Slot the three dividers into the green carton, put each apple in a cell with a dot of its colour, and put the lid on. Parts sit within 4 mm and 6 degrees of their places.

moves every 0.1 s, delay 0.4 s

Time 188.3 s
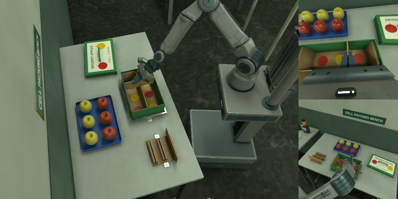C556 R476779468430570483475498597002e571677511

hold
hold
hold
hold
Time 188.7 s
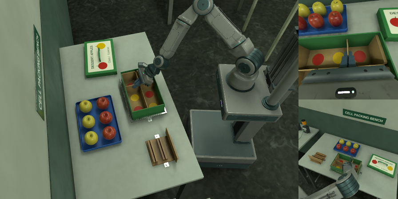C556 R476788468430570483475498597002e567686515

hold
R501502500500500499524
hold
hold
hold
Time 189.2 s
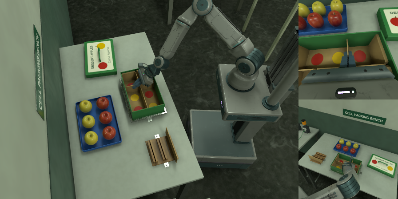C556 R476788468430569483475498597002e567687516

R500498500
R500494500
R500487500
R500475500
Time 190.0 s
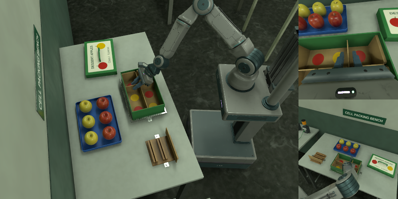C556 R476786468430570483475499597026e568684514

R513487475500488500500
R516495469500485500500
R518500464500483500500
R519503462500482500500
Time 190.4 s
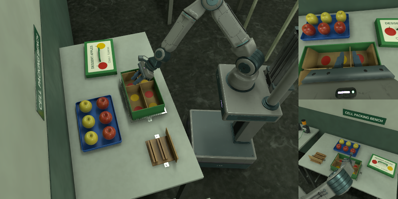C556 R477771465431570481472498596026e575671507

R520503461499481500500
R521502462499481500500
R521502463500482500500
R521503462500482500500
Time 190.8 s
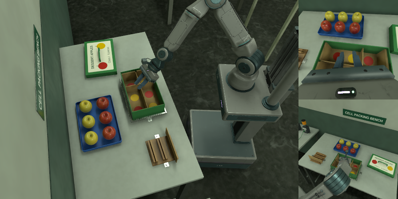C556 R483768452437570467452498588026e576669506

R521503462500481500500
R521502463499481500500
R521502464499482499500
R521503464500482499500
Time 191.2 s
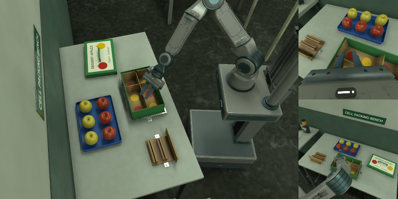C556 R492770435448570450429498571026e574671507

R521502464500482500500
R521502464500482500500
R521502464500482500500e485509486
R521503464499482500500e484511484
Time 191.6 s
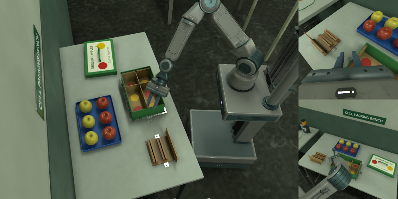C556 R501771419465570438413499549026e569674503

R522503465499482500500e485509481
R522502465500482500500e486508478
R522502466500481500500
R520502467500482499500
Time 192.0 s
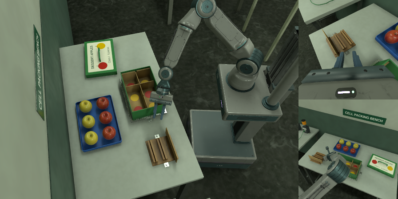C556 R511772400485570430402499519026e561677494

R518502470500484499500
R514501477500488500500
R509501486500493500500
R505500494500497500500
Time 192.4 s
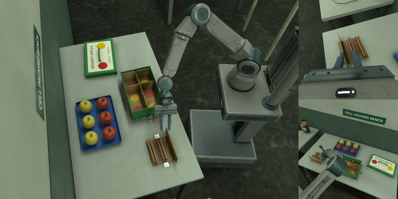C556 R519773386503570428400499495026e556680487

hold
hold
hold
hold
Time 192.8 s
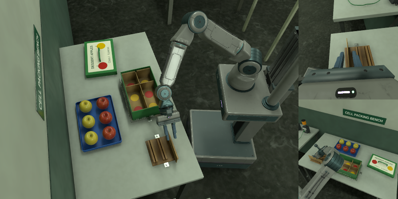C556 R525774376517570431403500476026e552683478

R501507495
R503514490
R504519486
R504521485499500501500
R504520486
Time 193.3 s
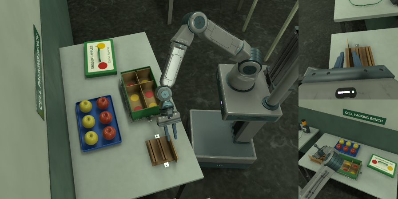C556 R525774376517570431403500476026e552683478

R503518488500500500500
R503512491
R502507495
R501503498
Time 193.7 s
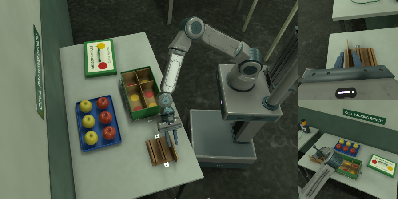C556 R526782370517570430403499476026e548688474

hold
hold
R500500500500500500474
hold
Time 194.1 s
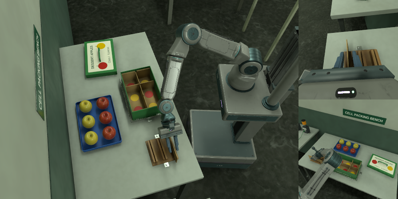C556 R528788366517570430403499475026e546693470

hold
hold
hold
hold
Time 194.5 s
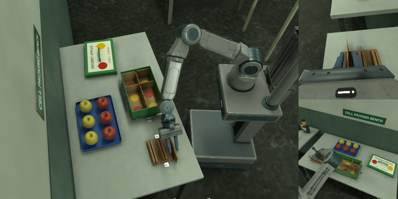C556 R528788366517570430403499475005e546693470

R500494501
R500488501
R500478500
R500469500e511481504
R499465501500501500500
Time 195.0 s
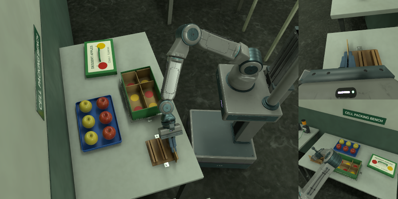C556 R528787366517570430403499475002e546692470

R498466503500502500500
R496470506500504500500
R493477511500506500500
R489484517500510500500
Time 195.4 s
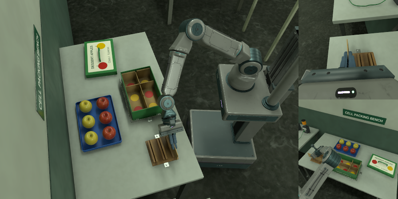C556 R527775366516570430403499476002e551684471

R486489521500513500500
R483495525500515500500
R481499528500517500500
R480501530500518500500
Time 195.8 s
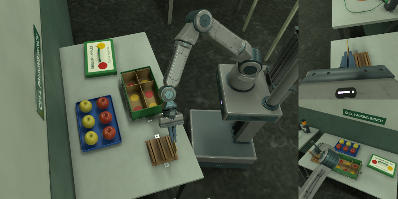C556 R525765370511570429401499484002e556677474

R480501531500518500500
R480501531500518500500
R480501530500518500500
R480501530501518500500
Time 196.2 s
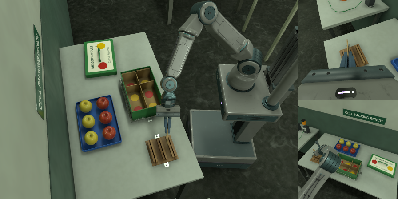C556 R518763381494570428400499508002e562672481

R481501531501518500500
R481501531500518500500
R480500532500518500500
R481501532500517500500
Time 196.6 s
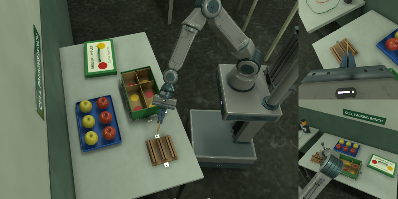C556 R508763397472570434407499538002e568668489

R481501531501517500500
R481501532501518500500
R481501532500518500500
R481501532500518500500
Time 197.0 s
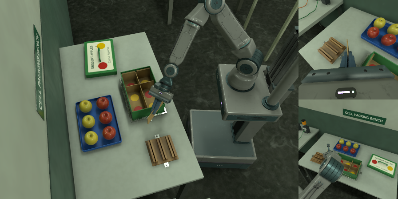C556 R501763409458570442419499558002e571667492

R481500533500518500500e505494495
R482500532501518500500
R483501532501518500500
R483501531500517500500
